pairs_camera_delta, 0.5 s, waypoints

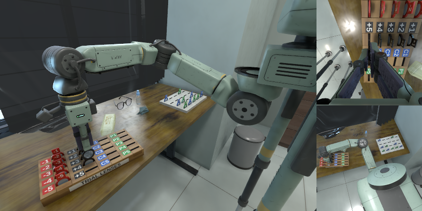R -222 119 453, -1 90 44, -61 -36 70, 3. Base. Camera 451, 2 -90 -44

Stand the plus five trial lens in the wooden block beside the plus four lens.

position x=-1 y=+16 z=+6 rotation rx=-0.2 ry=-0.1 rz=+0.1 grip=-3 | base forward=+0 left=+0 turn_left=+0.0
